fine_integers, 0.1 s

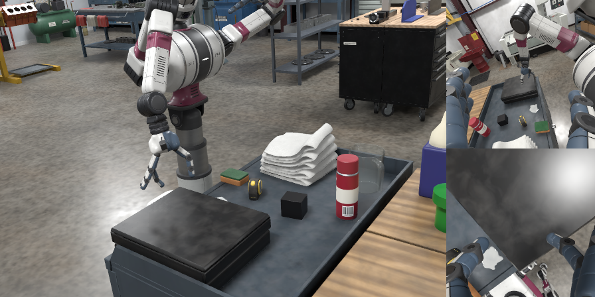R 433 -508 186, 29 -6 -96, -60 -79 -13, 78, tips 0 -53 146, 23 98 133, 0 43 147, -23 98 133. L 306 103 628, 10 -97 -21, -91 0 -42, 126, tips 0 76 145, 23 -74 147, 0 -74 147, -23 -74 147. Camera 1382 -1405 813, -59 71 -39, 79 61 -8
43315,-50818,18594,-28964,10092,-4557,7843,0,-5311,14606,2303,9789,13329,0,4302,14749,-2303,9791,13327,30631,10259,62822,11763,-16809,14521,12610,0,7574,14486,2303,-7410,14652,0,-7410,14652,-2303,-7410,14652

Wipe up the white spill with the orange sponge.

44935,-44902,17691,-30691,8044,-4498,9393,0,-5673,14533,2303,10189,12929,0,5476,14698,-2303,10191,12927,30573,10272,62838,11745,-16800,14529,12610,0,7575,14485,2303,-7410,14652,0,-7410,14652,-2303,-7410,14652
